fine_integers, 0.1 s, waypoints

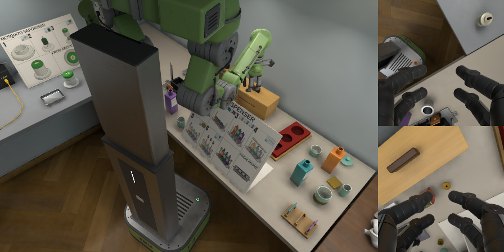R 451 -206 197, 1 1 -100, -70 -72 -2, 20, tips 19 -18 147, 18 18 147, -18 18 147, -18 -18 147. L 175 483 243, 0 0 -100, 75 67 0, 39, tips 18 28 147, 18 -28 147, -18 -28 147, -18 27 147. Base. Camera -528 -538 1039, 54 38 -75, 57 -82 -1
45128,-20559,19710,-28968,11726,-57,2025,1860,-1798,14695,1842,1827,14695,-1842,1772,14666,-1842,-1785,14650,17519,48296,24303,-12832,-28659,39,3950,1842,2765,14680,1842,-2785,14668,-1842,-2784,14668,-1842,2744,14696,0,0,0

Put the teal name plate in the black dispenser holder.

44882,-23781,19638,-28254,13606,-53,2030,1861,-1798,14690,1842,1836,14691,-1842,1782,14661,-1842,-1794,14646,17487,48341,24290,-12986,-28599,35,4009,1842,2765,14684,1842,-2849,14700,-1842,-2849,14699,-1842,2699,14666,-28,2,0
